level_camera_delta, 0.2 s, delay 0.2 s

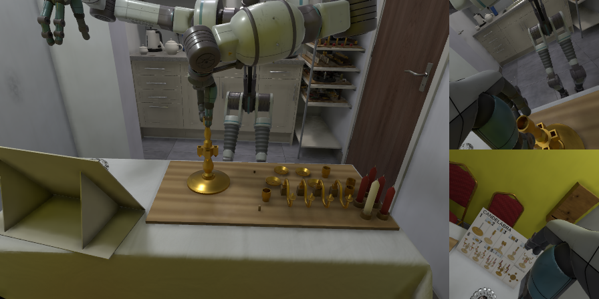R -470 77 900, 0 100 0, -16 0 -99, 119, tips 21 -14 152, 30 130 154, 6 130 155. L -52 307 815, 2 100 -1, 18 -2 -98, 31, tips 21 -32 153, 33 -84 155, 9 -83 154. Base. Camera 565, 1 46 89, 100 -1 0

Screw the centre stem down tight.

R500500501500500500500 L503499501500399502499t500500500i501499500m500500500 B500500500
